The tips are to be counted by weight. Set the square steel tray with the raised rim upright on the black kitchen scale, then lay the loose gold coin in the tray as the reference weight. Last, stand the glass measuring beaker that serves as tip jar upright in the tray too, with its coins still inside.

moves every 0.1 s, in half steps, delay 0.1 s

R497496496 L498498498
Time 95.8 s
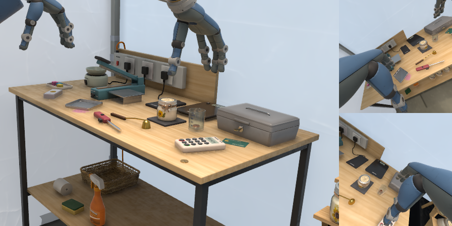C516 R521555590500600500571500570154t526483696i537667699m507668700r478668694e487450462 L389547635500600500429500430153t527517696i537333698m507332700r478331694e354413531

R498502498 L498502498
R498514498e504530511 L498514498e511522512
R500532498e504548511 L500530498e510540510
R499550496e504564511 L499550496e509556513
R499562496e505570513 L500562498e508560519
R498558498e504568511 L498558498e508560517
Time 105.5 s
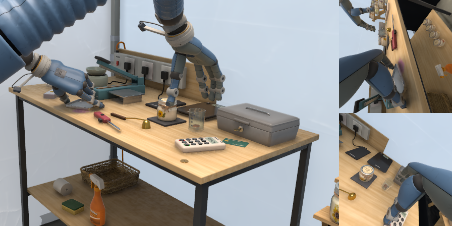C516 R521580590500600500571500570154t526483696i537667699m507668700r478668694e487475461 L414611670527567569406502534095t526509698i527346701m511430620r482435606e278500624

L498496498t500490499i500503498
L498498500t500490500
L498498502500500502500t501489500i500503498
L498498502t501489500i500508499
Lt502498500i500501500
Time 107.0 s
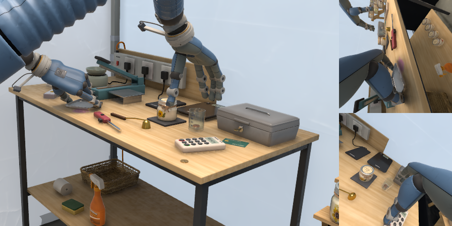C516 R521580590500600500571500570154t526483696i537667699m507668700r478668694e487475461 L413611670526567570406501534076t525495698i527355700m511431605r482434593e279499624

L500494498
L498486498m500498498r500498498
L500472498
L504450497
L509436496
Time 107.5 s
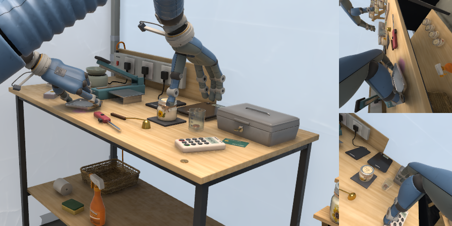C516 R521580590500600500571500570154t526483696i537667699m507668700r478668694e488475461 L413609671526567569406501534077t526495698i527355700m511428602r482432590e278498623

L515434495
L517448494
L514466497
Lt500483500m500500499
hold
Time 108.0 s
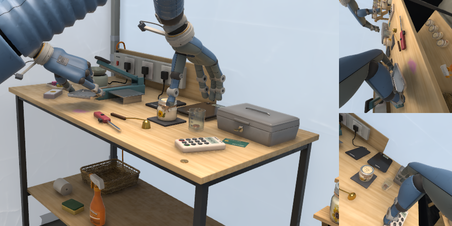C516 R521580590500600500571500570154t526483696i537667699m507668700r478668694e488475461 L416599670526567569406501534077t526495698i527355700m511428602r482431590e281488619

L499496496502500500500
hold
hold
L516486497
L534478495500502500500
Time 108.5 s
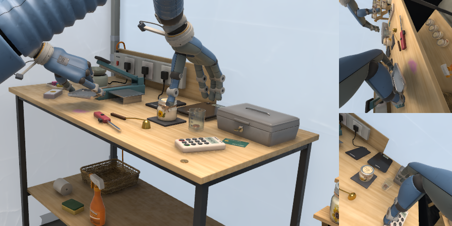C516 R521580590500600500571500570154t526483696i537667699m507668700r478668694e487475461 L416599670526567570406501534077t526495698i527355700m511428601r482431590e281488619

L562462493500506500500
L582454489500508500500
L600444488500508500500
L607444486500508500500t499484501
L618448486502510500500
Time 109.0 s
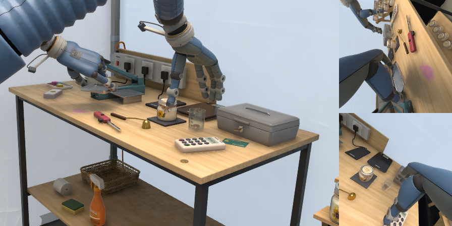C516 R521580590500600500571500570154t526483696i537667699m507668700r478668694e487475461 L434590669529567568408501538077t526495698i527355700m511428601r482431590e298479617

L620454486502512500500
L624464487502512498500
L625474484502512498500
L626484486502512498500
L627490484502514498500
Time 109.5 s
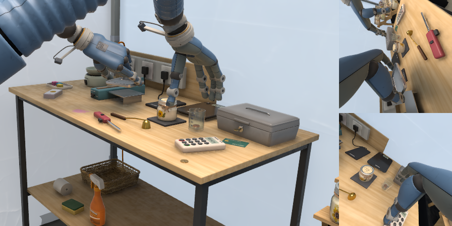C516 R521580590500600500571500570154t526483696i537667699m507668700r478668694e487475461 L459584667533568566411500545077t525495698i527355700m511428601r482431590e317476614

L628494486501514496500
L626494486501514496500
L626494486503514495500
L626494486503514495500e613568491
L626500486503514495500e617574484
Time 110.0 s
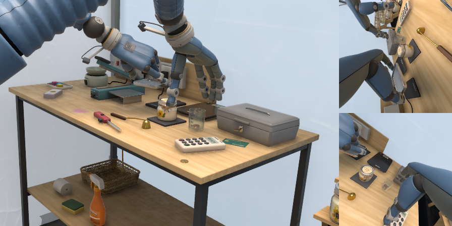C516 R521580590500600500571500570154t526483696i537667699m507668700r478668694e487474461 L490583665540568562416500554077t525495698i527355700m511428601r482431590e346484610

L626506486501512496500e618586480
L624520487501512496500e620602477
L618534488
L608552490503506495500
L598562490
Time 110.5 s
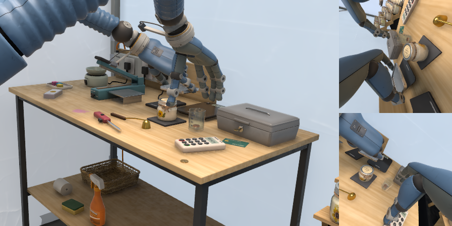C516 R521580590500600500571500570154t526483696i537667699m507668700r478668694e487474461 L517589662544569558421500561077t525495698i527355700m511428601r482431590e371500603

L582566491
L564562493
L544548495
L528534496503500495500
L514516497
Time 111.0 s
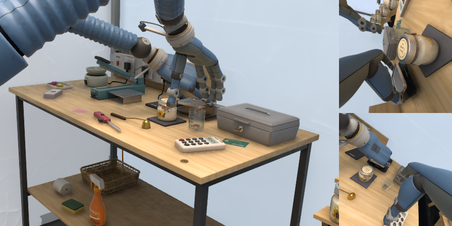C516 R521580590500600500571500570154t526483696i537667699m507668700r478668694e487474461 L532602661545568558421500561077t525495698i527355700m511428601r482431590e385520597

hold
hold
L491496498
hold
hold
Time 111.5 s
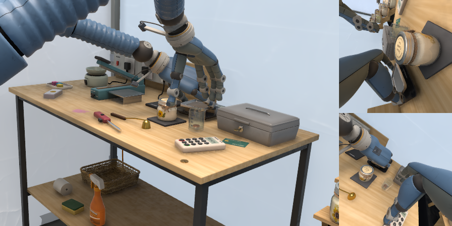C516 R521580590500600500571500570154t526483696i537667699m507668700r478668694e487474461 L533603661546567558421501561077t525495698i527355700m511428601r482431590e386522597

hold
L492502500
L490506502
L488510502
L488510502502502500500
L490510500
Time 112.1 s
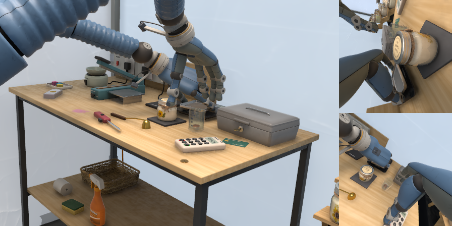C516 R521580590500600500571500570154t526483696i537667699m507668700r478668694e487474461 L533604661546567558421501561077t525495698i527355700m511428601r482431590e385523598

L491512498
L493512497500500500500
L493510497
L493494495
hold
